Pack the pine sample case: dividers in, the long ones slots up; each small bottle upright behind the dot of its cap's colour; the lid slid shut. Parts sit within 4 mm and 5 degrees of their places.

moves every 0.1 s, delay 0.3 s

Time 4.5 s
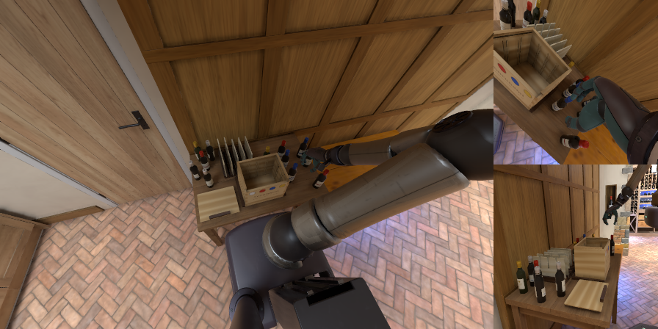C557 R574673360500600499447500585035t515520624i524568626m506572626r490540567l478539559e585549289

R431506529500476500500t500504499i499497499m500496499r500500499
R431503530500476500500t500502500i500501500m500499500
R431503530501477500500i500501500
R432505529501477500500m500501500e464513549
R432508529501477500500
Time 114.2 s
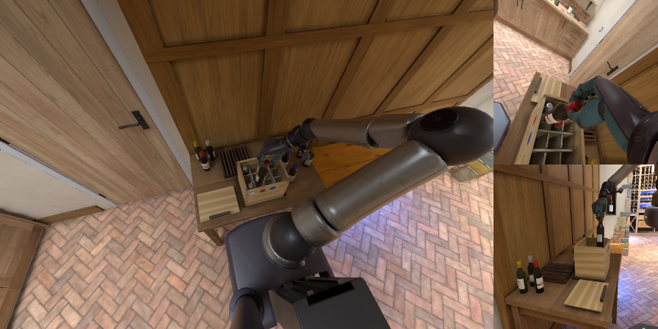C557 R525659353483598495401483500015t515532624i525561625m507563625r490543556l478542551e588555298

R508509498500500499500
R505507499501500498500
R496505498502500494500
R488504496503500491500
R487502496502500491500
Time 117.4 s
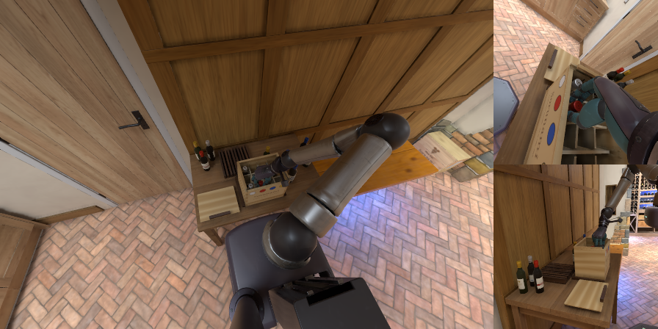C557 R522704352500600500400500499018t516529624i525562625m505563625r490543556l478542551e590580325

hold
hold
R500488500t500494500i500506500m500506500r500499502l500499501
R499477502t500489500i500514500m501511500r500498504l500499504
R498463505i499514500m502510500r500499503l500499503
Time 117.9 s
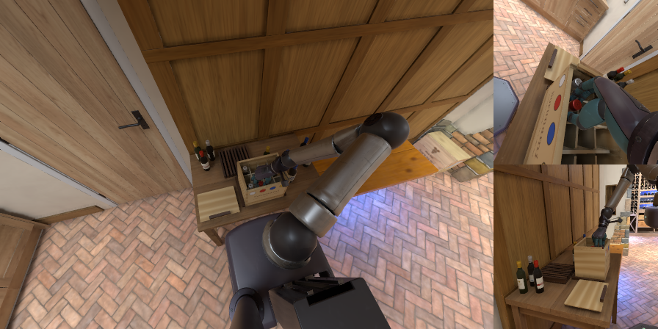C557 R522704352500600500400500500023t516528624i525565625m504566625r490543556l478542551e589580325

R495457508t499494500i499507500m502506500r500499506l501499505
R483463518500502500500
R468473529500505500500r500500504l500500503
R455482540500509500500r500500502l500500502
R448487545500513500500r500500502
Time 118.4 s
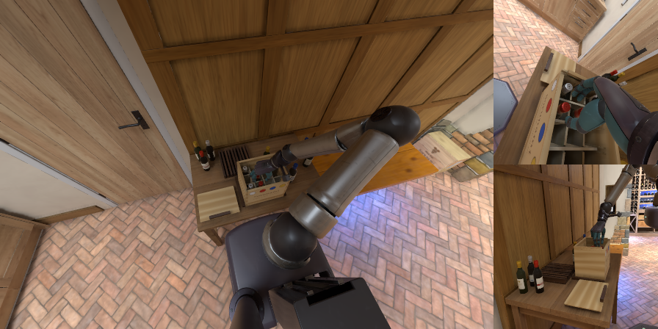C557 R521693354500600501400500500045t515517624i524578625m506577626r490541561l478540556e587572321

R445489547500515500500
R444491547500517500500l501500501
R444493547501517500500r500500501
R444496547501518501500
R444498547501518501500l500499501
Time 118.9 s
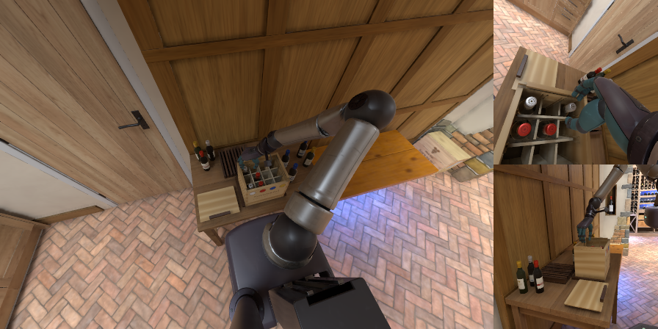C557 R504686370501600500401501514046t515517624i524578625m506577626r490541565l478540559e575568329

R444501547501518501500
R445504547501517500500
R445506547501517500500
R445508547501517500500
R445510547501517500500
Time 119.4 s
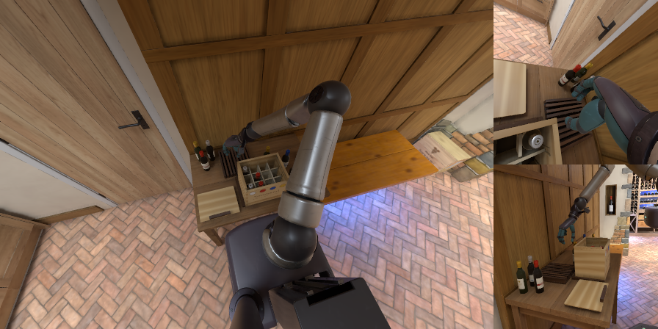C557 R482686389500600500407500537046t515517624i524578625m506577626r490541566l478539560e554569340

R445511547501518500500
R446513547501517500500
R447512546501516500500e421531500
R450513543501514500500e427537498
R458515534501510500500e441538497
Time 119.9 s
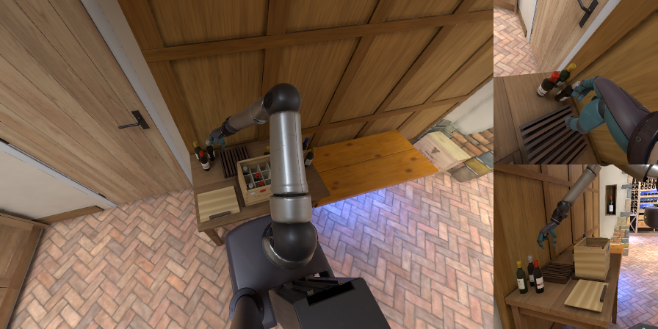C557 R461690408500600499418501558046t515517624i524578625m506577626r490541566l478539560e527574346

R469516525501506500500e458536498
R483513514
hold
hold
hold
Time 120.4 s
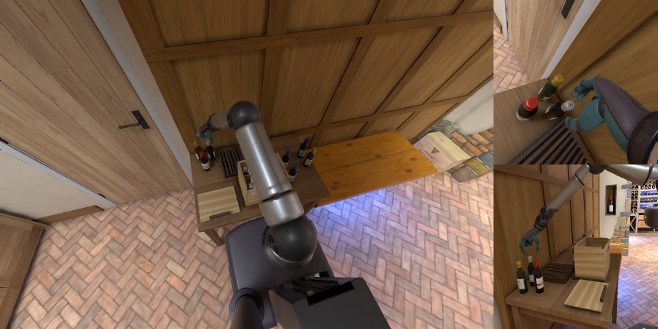C557 R444696423500600499428501570046t515517624i524578625m506577626r490541566l478539560e502587346

hold
hold
hold
R502499500
R503499500
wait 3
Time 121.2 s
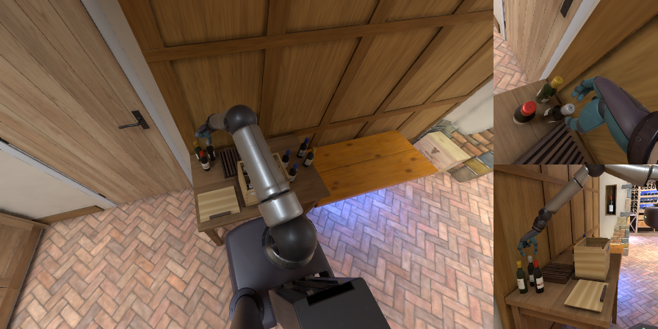C557 R442697424500600500429500570046t515517624i524578625m506577626r490541566l478539560e499591346

hold
R502509500501501501500t500512500i500489500m500488499
R501518500m500488499
R501524500t500511500i500489500m500488500
R501521500t500510500i500489500m500490500
R502514500t500502499i500499500m500499500l501500499
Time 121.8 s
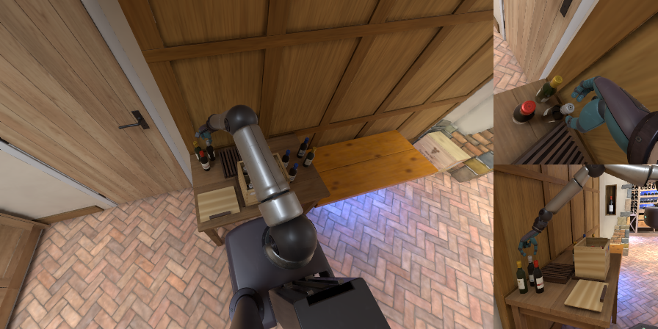C557 R443699424500600500429500570035t515522624i524572625m506571625r490541566l478539560e499591347

Rt501512496i499496498m500495497r500500498l501501498
Rt503523491i498492496m500491495r500500497l501500497
Rt503527489i498487496m499488494l501500497
Rr500500497l501500497
Rt503526490i498486496m499487495r500500497
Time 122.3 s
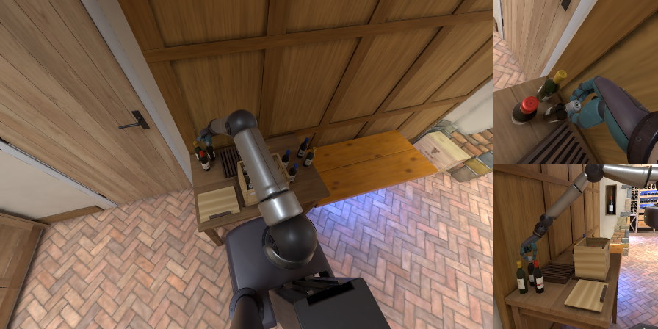C557 R443705425500600501429499571017t515531623i524564625m506563624r490541565l479539559e499597348

Rm500487495l500500498
Rr500500497l500500498
R501499498
R501492498t502526490i498486495r500501497l500501498
R503482497
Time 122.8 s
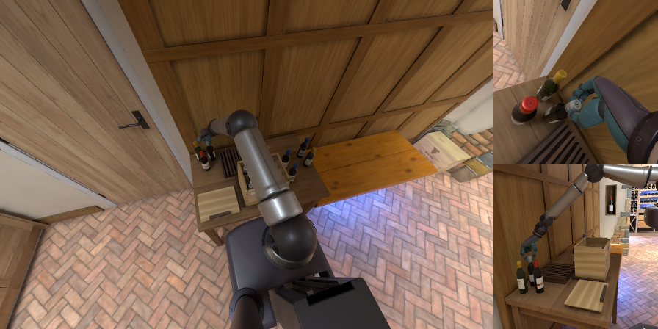C557 R442705425500600501429499571015t515533623i524563625m505562624r490540561l479539555e500597349

R508466493500501500500
R514451488500503500500r500501498l500501499
R522442480499507499500
R527440475498510498500
R530439472498514497500
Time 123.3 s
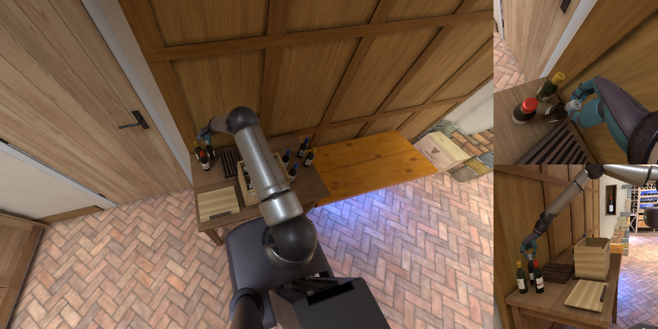C557 R444700423500600500430500571015t515533623i524563625m505562625r490541558l478540552e500593347

R532440470497516497500r500501499l500501499
R533440470497517497500
R534441469497517497500
R535443468497517497500
R537446466497517497500
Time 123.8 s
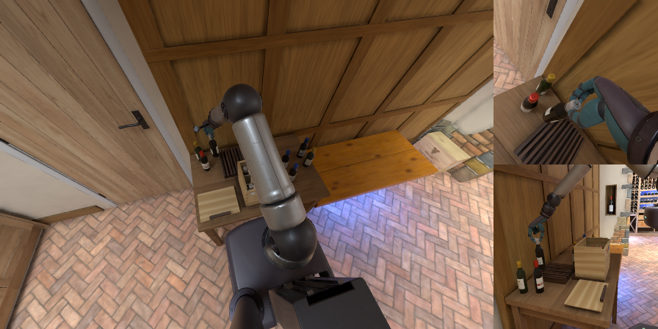C557 R454677414502600498441503581015t515533623i524563625m505562625r490542556l478542551e501568336

R539450464497517497500
R542455461496517497500
R546462458496517498500e499471446
R549468456496517498500e503474448
R550476454496517498500e506477452
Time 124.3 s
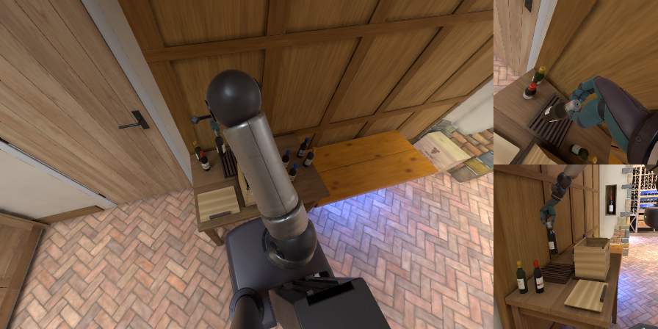C557 R467657401505600494461508592015t515533623i524563625m505562625r490543556l478542551e498549315

R552483453496517498500e510480456
R552491452496517498500e511483460
R552497452496517498500e513486464
R549502455496514498500
R544505460497511498500
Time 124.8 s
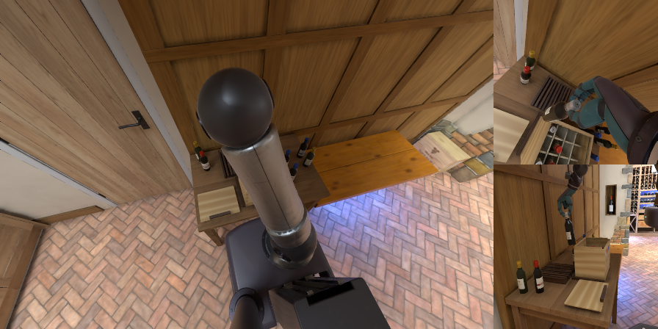C557 R486646383505599488483513598015t515533623i524563625m505562625r490543556l478542551e500538295

R534505469
R524504477
R514502486
R508500493
R504499497
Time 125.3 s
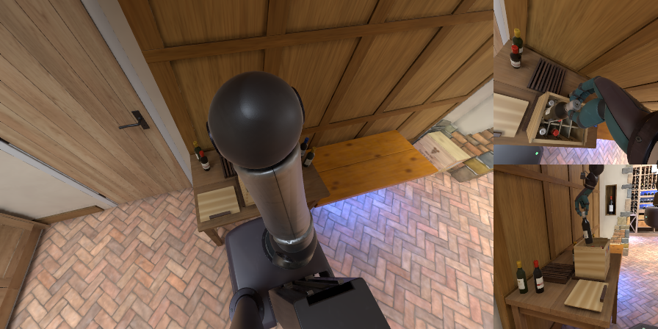C557 R502648368505599483500517599015t515533624i524563625m505562625r490543556l478542551e505533283

R502499499499500500500
hold
hold
hold
R504510502
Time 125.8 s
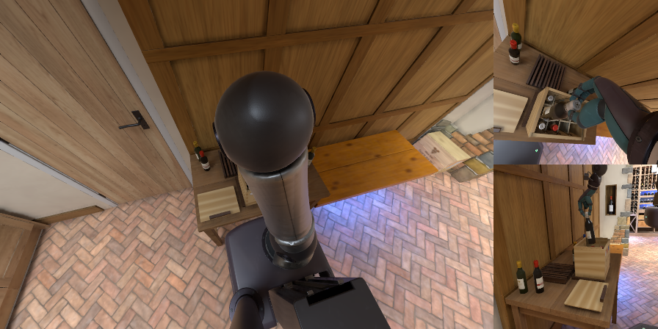C557 R505648365505598483500517599015t515533624i524563625m505562625r490543556l478542551e507532282

R506522504
R505532504t502525489i497485494
R502535503
R498532501
R495527501
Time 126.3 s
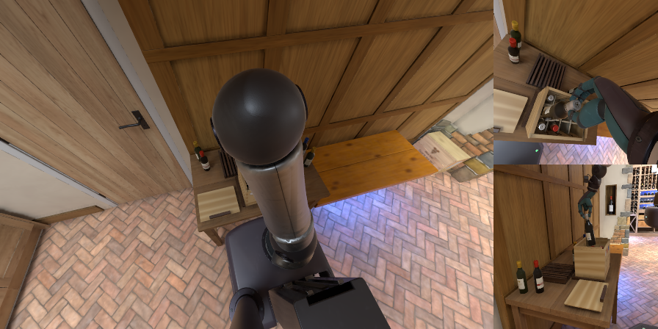C557 R505652366505598483500518598015t515533624i524563625m505562625r490543556l478542551e506533285

R494520503
R495514505
R497509506501500501500
R499506504503500501500
R502505494507500502500
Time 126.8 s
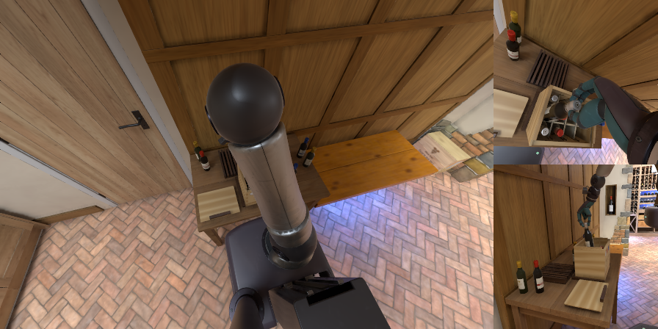C557 R504664367505598482500518598015t515532623i524563624m505562625r490543556l478542551e503537295

R504504484510500503500
R505502483509501503500
hold
hold
hold
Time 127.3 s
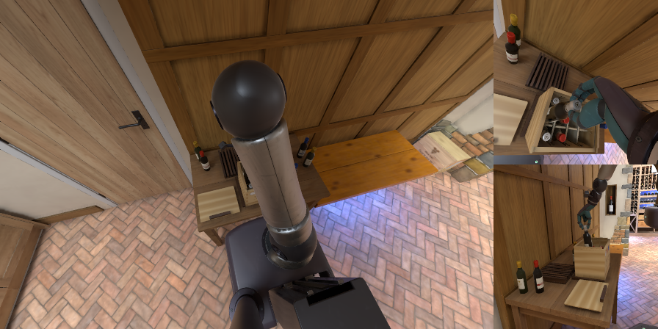C557 R504667366503599489500511599015t514532623i524563625m505562625r490543556l478542551e504538298

hold
hold
hold
R501498499
R502504496501499500500
R504514491504499501500
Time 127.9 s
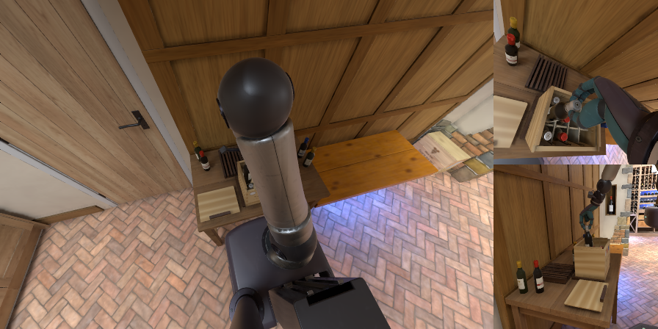C557 R504668365502600493500507600015t514532623i524563624m505562625r490543556l478542551e506537298

R506529488505499501500
R506543488506499502500
R504553490505499502500
R502559493
R501559495
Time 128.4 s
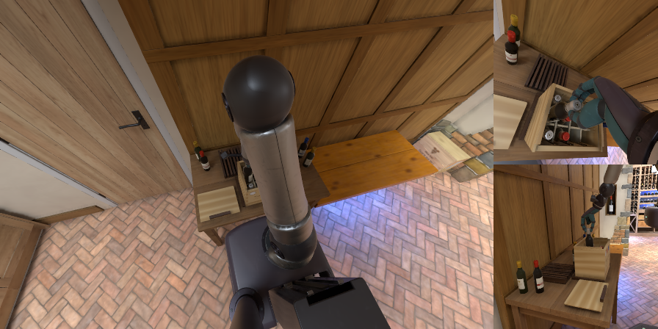C557 R505673363502600496499504600015t514532623i524563624m505562625r490543556l478542551e507538302

R501555497
R501546498
R501535498
R501522499
R501511499
